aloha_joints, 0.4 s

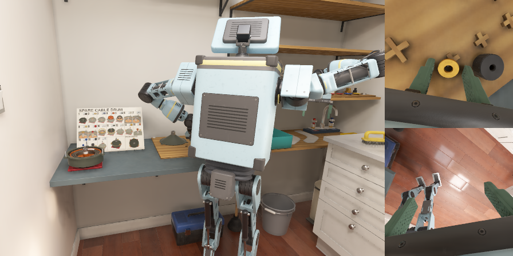R joints -20 115 29 126 108 -77 46, 326 -349 1117, 0 0 -100, 0 -100 0, 110. L joints 59 78 -102 130 25 -48 76, 287 329 832, 37 -10 -92, -6 -99 8, 46. Torso joints 518. Base. Camera -1114 -288 1359, 88 41 -25, 43 -90 3
[1.037, 1.358, -1.781, 2.261, 0.436, -0.829, 1.319, 0.42, -0.342, 2.015, 0.506, 2.206, 1.891, -1.339, 0.808, 1.00, 0.518, 0.000, 0.000, 0.000]

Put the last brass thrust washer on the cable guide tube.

[1.035, 1.358, -1.780, 2.261, 0.435, -0.829, 1.319, 0.25, -0.343, 2.015, 0.506, 2.205, 1.891, -1.339, 0.808, 1.00, 0.518, 0.000, 0.000, 0.000]
